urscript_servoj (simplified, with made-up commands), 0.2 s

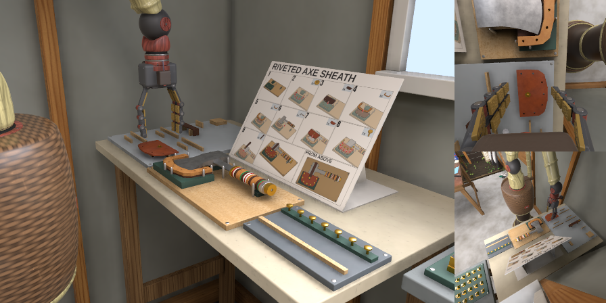R joints -13 11 37 104 -1 28 107, 487 109 77, 0 -1 -100, -100 6 0, 87. Torso joints 284. Base. Camera -28 -859 371, 58 75 -32, 79 -61 0
servoj([-0.2351, 0.1930, 0.6373, 1.8236, -0.0100, 0.4859, 1.8736])
rq_move(87)
set_torso([0.284])
set_base([0.000, 0.000, 0.0000])

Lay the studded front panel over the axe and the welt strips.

servoj([-0.2856, 0.2249, 0.6529, 1.8082, 0.0067, 0.4590, 1.9026])
set_base([0.000, 0.000, 0.0001])
